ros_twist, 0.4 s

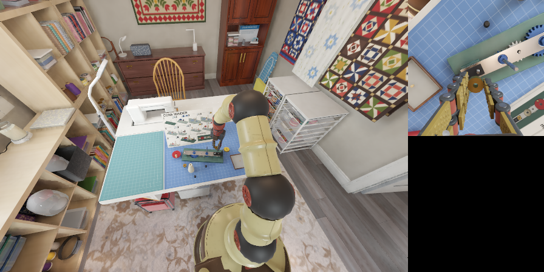R 595 -84 154, -1 0 -100, 67 74 -1, 25. Camera 53 170 988, 61 -18 -77, -28 -96 0

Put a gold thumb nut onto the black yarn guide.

twist: {linear: {x: 0.005, y: 0.007, z: -0.113}, angular: {x: 0.00, y: 0.00, z: 0.11}}
gripper: {position: 0.020}
